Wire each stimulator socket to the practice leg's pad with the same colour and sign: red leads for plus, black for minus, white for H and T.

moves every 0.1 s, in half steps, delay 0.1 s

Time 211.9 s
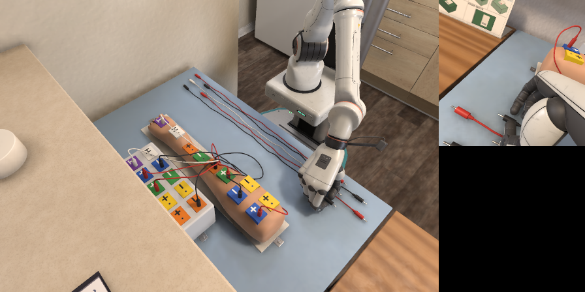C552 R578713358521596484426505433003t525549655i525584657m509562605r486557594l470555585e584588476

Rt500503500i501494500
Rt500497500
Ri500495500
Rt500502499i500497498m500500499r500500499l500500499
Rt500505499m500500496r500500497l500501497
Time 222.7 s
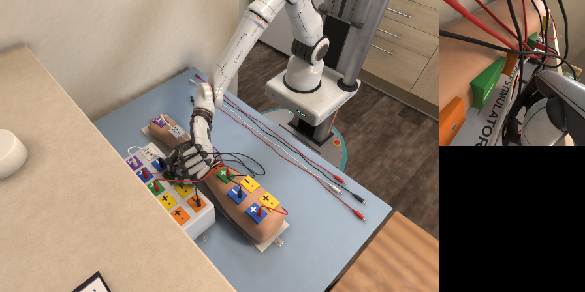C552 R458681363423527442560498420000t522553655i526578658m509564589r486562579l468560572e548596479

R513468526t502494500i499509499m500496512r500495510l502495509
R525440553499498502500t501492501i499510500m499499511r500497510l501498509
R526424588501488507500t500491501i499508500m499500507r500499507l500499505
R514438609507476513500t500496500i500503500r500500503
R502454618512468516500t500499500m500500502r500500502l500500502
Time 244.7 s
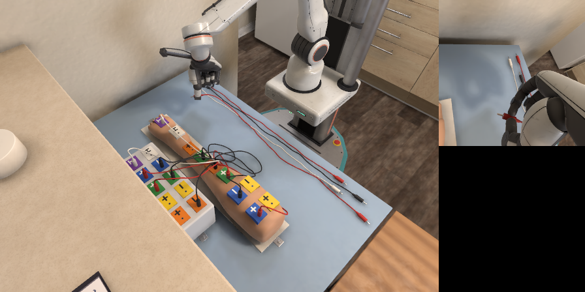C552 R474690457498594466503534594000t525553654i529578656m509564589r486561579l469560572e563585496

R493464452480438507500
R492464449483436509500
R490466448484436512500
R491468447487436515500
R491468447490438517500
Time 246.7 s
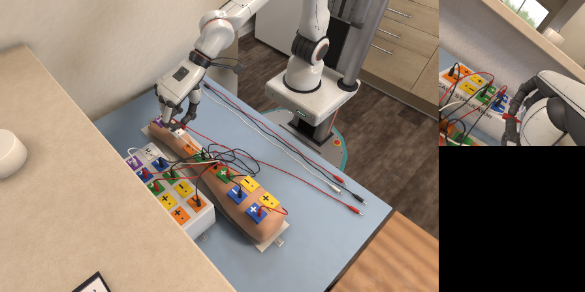C552 R464661393482597486431477431000t525553654i529578656m509564589r486561579l469560572e570584497

R497490443508466539500
R498490446509470537500
R498492446511470538500
R499494444511472538500
R498494446511474538500t504519489
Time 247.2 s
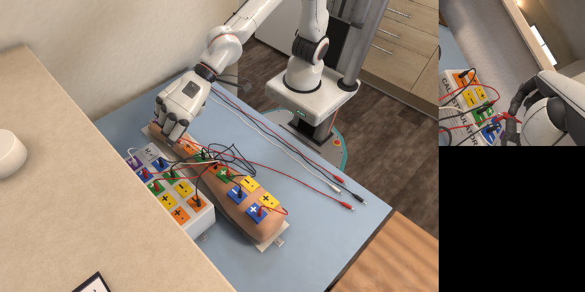C552 R461658378451586486467467412000t525553654i529578656m509564589r486561579l469560572e568585492

R499496456508480530500
R499496469505488524500
R501498478504490518500
R503498483502494513500t504519490i500483491
R502496492502498505500t504515493i500487494m500500499r499501499
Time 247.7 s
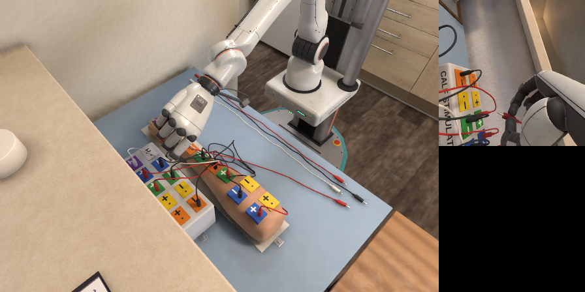C552 R459656368434573484488469406000t526553654i529578656m509564589r486561579l469560572e565587487

R503498499t503511495i498491496m500500498r499501498l500501499
Rt502509495i496492496m500500499r500501499l500500499
Ri498492496
Ri500493496l501499501
hold
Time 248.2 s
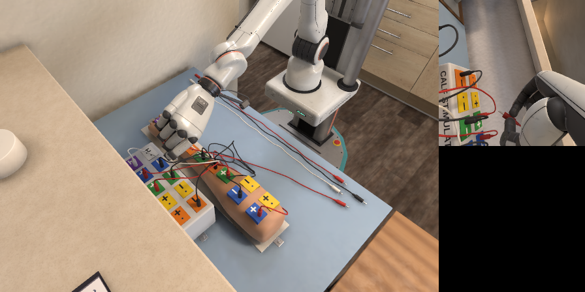C552 R459656368433573484489469406000t527553655i526578657m509564588r486562578l468560571e565587487

hold
R503498502
hold
hold
hold
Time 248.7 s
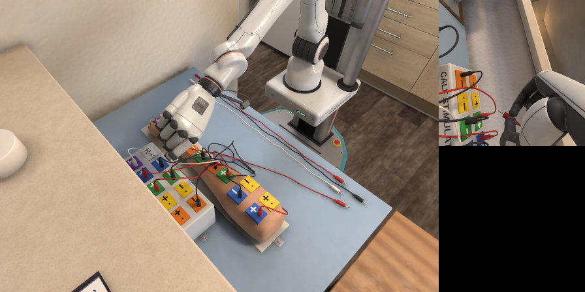C552 R459656368433573483489469406000t527553655i526579657m509564588r486562579l469559572e565587487

R499498497501498503500
R498496492502496505500
R496496491502496505500
R495496493499498506500
R495496493499498506500
R496496491501498507500
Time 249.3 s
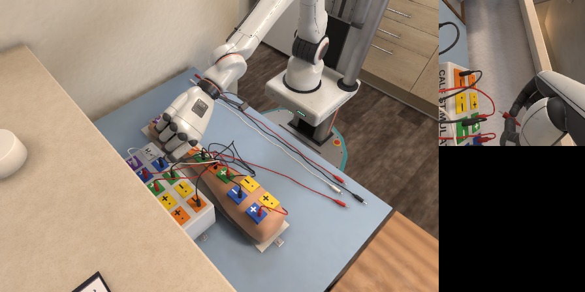C552 R458656365431570483493469405000t527553655i526579657m509564588r486562579l469559572e564587485

R496494491502498505500t500510495m500500501r499500500
R498496492502498505500
R498496492502498508500
R496496491502498508500
R488494473505494516500
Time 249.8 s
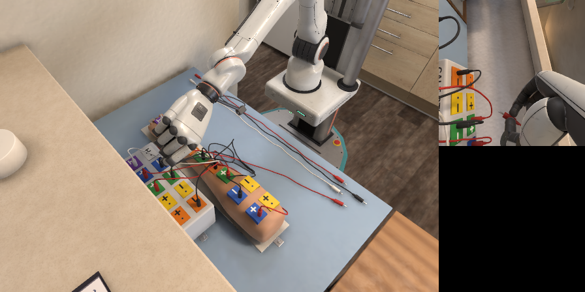C552 R456655363428566482497470405000t526553654i526579657m509564589r485562579l469559572e563588484

R477490448507490532500
R472492431510488540500
R475492426512488544500t501512494i502490495
R493500432515490543500t500513494i503487493
R516512440517490539500t500515493i503485492
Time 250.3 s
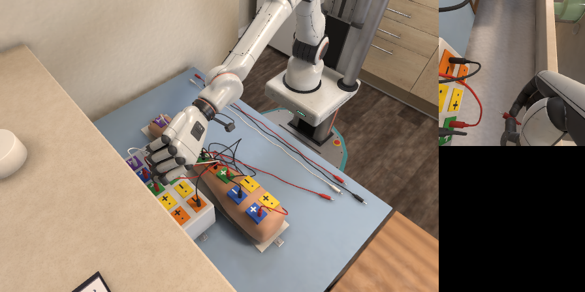C552 R449653348414546480512480403000t526553654i526579657m509564589r485562579l469559572e557594473

R531526469518492533500t501517491i503483490
R539538504517494523500t502519490i503482489
R530530517511498513500
R512512511t501515493i502485492
R501500503502500501500t502516492i503484491
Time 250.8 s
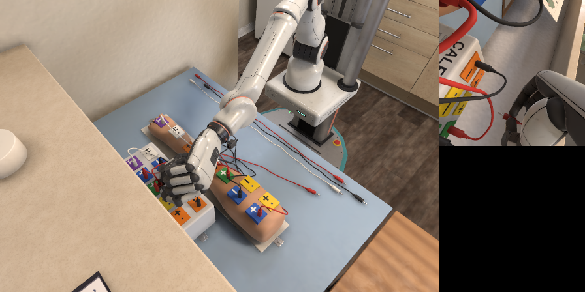C552 R455659342405526480520499402000t525553654i526578657m509564589r485562579l469559572e558596468

Rt502514493i503486492m500500499
Rt501510496i502490495r500500499l500501499
Rt501509496i502491495
Rl501500500
R500496504m500500501
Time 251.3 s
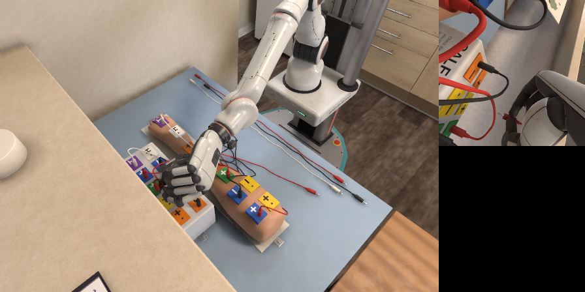C552 R455659342405525481520500402000t524553655i526578657m509564588r485562578l468560571e558596468

R498496503
R498496503
hold
hold
hold
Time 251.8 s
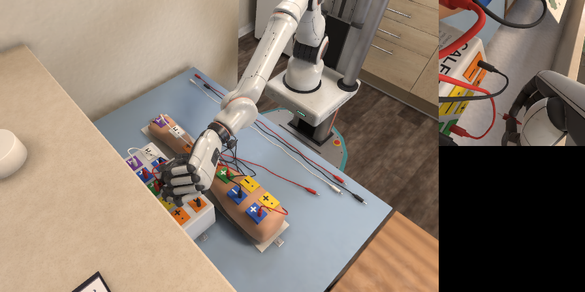C552 R455659343405525481520500402000t524553655i526578657m509564589r485562578l469560571e558596468

hold
R504538505498500499500
R509576505496500500500
R509582505t502510495i502490494r500500501
R503554502t501512494i502488493
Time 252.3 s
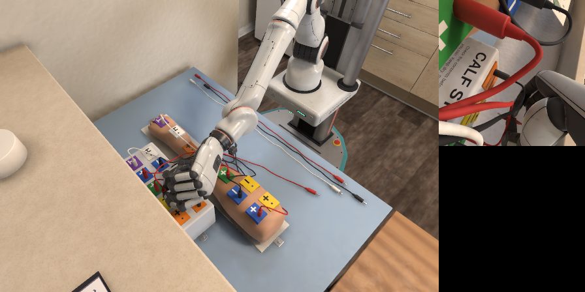C552 R456669343405525480520498402000t524553655i526578657m509564589r485562579l469560571e557598466

R501530503t502514493i503486492
R501518503i502487493
R501510503t501509496i501491495m500500499r500500499
R501510503
hold
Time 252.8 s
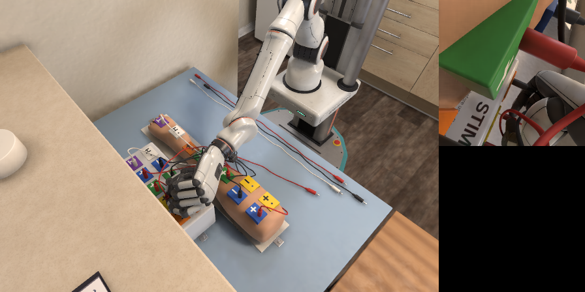C552 R456676343405525480520498402000t524553655i526578657m509564588r486561579l469560572e555601463

Rm500500501
hold
Rt501510495i502490494
Rt501512495i502489494r500500501l500500501
R500502504t502516492i503484491
R500508504t503519490i504482489
R501512503t502517491i503484490r500500499l501500500
R501512503t503519490i504481489
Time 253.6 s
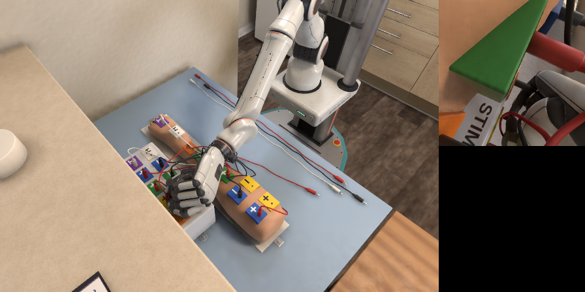C552 R456677343405525480520498402000t524554655i526578657m509564589r486561580l468560572e555601462

R501510503t503521488i504479487
R500514504t504523487i505477485
R500516504t504524486i505476484
R500518504
R500518504
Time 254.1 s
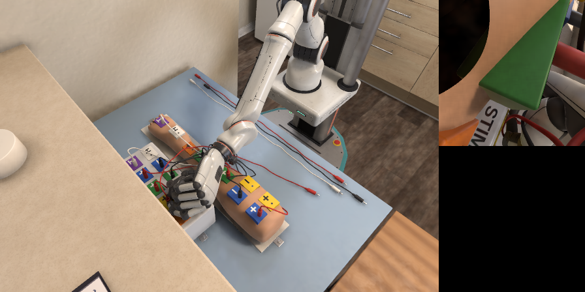C552 R456679343405525480520498402000t523554655i526578657m509564589r486561579l469560572e554602461

R500518504
hold
R502518505
hold
hold
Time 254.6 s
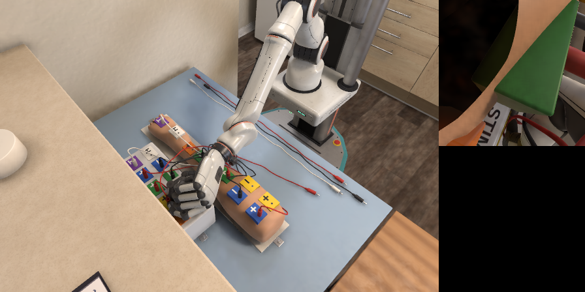C552 R456680343405524480520498402000t523554655i526579657m509564589r486561579l469560572e554602461

R500512504t505523487i505477485
R500508504t505522488i505478486
R500504504t503515491i503485490m500500503r500499502l501499502
R504498505t502502497i501498496m499498510r500498506l501498504
R524470502t501493500i499508499m499499510r500495510l501497510
